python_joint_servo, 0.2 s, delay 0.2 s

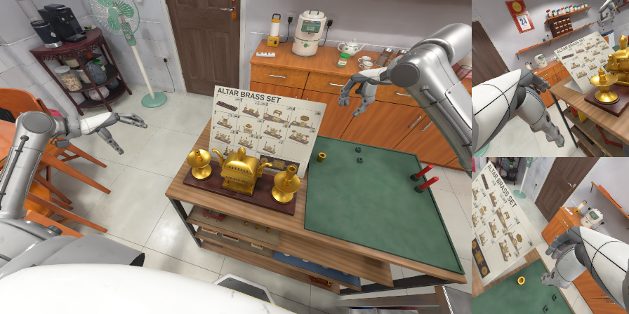R joints 56 43 -32 103 59 -85 24, 714 -174 293, -1 0 -100, 86 51 -1, 41, tips 14 22 134, 26 80 135, 7 80 135, -11 43 72. L joints -14 48 34 114 93 -69 -20, 467 524 177, 25 -38 -89, -88 30 -38, 104, tips 9 10 133, 25 -112 135, 6 -113 135, -11 -113 131. Torso joints 799. Base. Camera 128 25 652, 60 19 -78, 30 -95 0
right.servo_j([0.976, 0.756, -0.555, 1.806, 1.022, -1.485, 0.414])
right.gripper.move(0.041)
right.move_thumb(0.014, 0.022, 0.134)
right.move_index(0.026, 0.080, 0.135)
right.move_middle(0.007, 0.080, 0.135)
right.move_ring(-0.011, 0.043, 0.072)
left.servo_j([-0.236, 0.843, 0.601, 1.997, 1.621, -1.198, -0.348])
left.gripper.move(0.104)
left.move_thumb(0.009, 0.010, 0.133)
left.move_index(0.025, -0.112, 0.135)
left.move_middle(0.006, -0.113, 0.135)
left.move_ring(-0.011, -0.113, 0.131)
torso.move(0.799)
base.move(0.000, 0.000, 0.000)

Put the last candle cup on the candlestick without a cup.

right.servo_j([0.871, 0.726, -0.600, 1.782, 0.917, -1.375, 0.392])
right.gripper.move(0.042)
right.move_index(0.026, 0.079, 0.135)
right.move_middle(0.007, 0.079, 0.136)
right.move_ring(-0.011, 0.044, 0.071)
